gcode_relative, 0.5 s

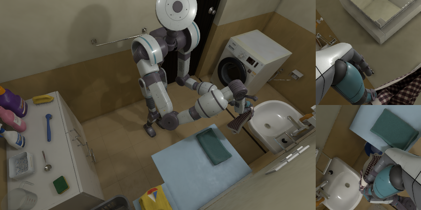R 718 151 1208, 31 88 -36, 14 -42 -90, 0, tips 20 52 154, 31 64 155, 6 62 154. L 739 244 1030, 75 -66 3, -64 -74 -22, 36, tips 21 -30 153, 30 -86 155, 6 -86 155. Base. Camera 754 -751 2055, -40 41 -82, 64 76 6

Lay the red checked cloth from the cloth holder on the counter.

T2 G91 G1 X-19.3 Y0.8 Z29.1 A-0.2 B0.5 C-0.4 S36.2
